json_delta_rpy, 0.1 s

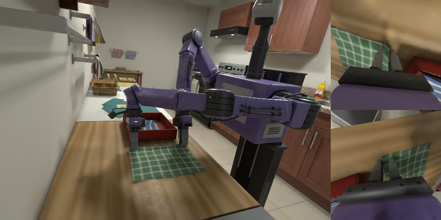R 345 -17 23, -1 38 -93, -1 93 38, 20. L 578 -12 25, 0 24 -97, 1 -97 -24, 20. Base. Camera 690 623 393, -33 -90 -30, -94 31 11

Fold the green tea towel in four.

{"right": {"position": {"x": -0.6, "y": -2.6, "z": 1.5}, "rotation": {"roll": -0.5, "pitch": -0.1, "yaw": 0.1}, "grip": 0.26}, "left": {"position": {"x": -0.7, "y": -1.6, "z": 2.1}, "rotation": {"roll": -0.5, "pitch": -0.1, "yaw": 0.1}, "grip": 0.26}}
